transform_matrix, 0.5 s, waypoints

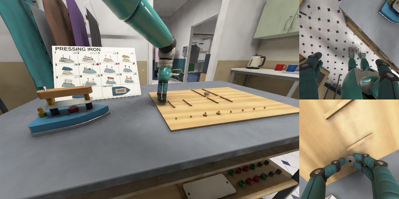R 394 -468 26, 0 1 -100, -37 93 1, 18, tips 0 -18 145, 12 18 146, -12 17 146. L 338 155 308, 0 0 -100, 0 -100 0, 126, tips 0 75 145, 12 -74 147, -12 -74 147. Base. Head -52 23. Camera 165 -73 211, 57 -72 -39, -78 -62 0
right matrix: -0.930 -0.369 0.003 0.394 -0.369 0.929 0.008 -0.468 -0.006 0.007 -1.000 0.026; gripper: 0.018; thumb: 0.000 -0.018 0.145; index: 0.012 0.018 0.146; middle: -0.012 0.017 0.146
left matrix: 1.000 0.000 -0.002 0.338 0.000 -1.000 -0.004 0.155 -0.002 0.004 -1.000 0.308; gripper: 0.126; thumb: 0.000 0.075 0.145; index: 0.012 -0.074 0.147; middle: -0.012 -0.074 0.147
base: 0.000 0.000 0.000
head: -0.901 0.401

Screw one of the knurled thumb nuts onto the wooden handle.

right matrix: -0.894 -0.448 0.003 0.412 -0.448 0.894 0.009 -0.432 -0.007 0.006 -1.000 0.078; gripper: 0.004; thumb: 0.000 -0.011 0.143; index: 0.012 0.013 0.145; middle: -0.012 0.013 0.145
head: -0.899 0.400
